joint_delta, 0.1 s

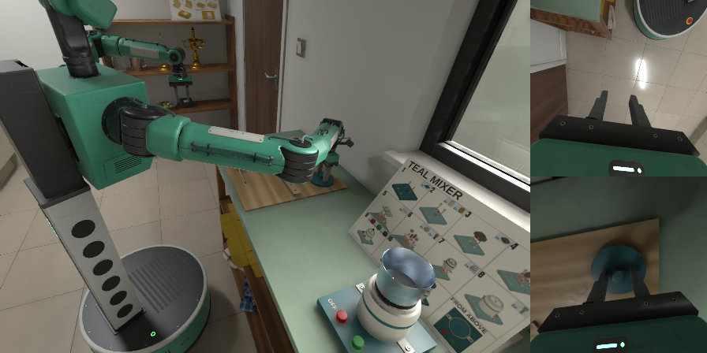R joints 78 59 -86 76 86 -82 45, 649 -494 34, 0 0 -100, -48 -88 0, 41. L joints 115 56 -114 109 102 -83 -69, 547 302 190, 0 1 -100, -88 48 0, 40. Torso joints 605. Base. Camera -205 -896 647, 63 53 -57, 65 -76 3

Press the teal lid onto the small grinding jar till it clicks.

R498499500499499502500500 B500500500
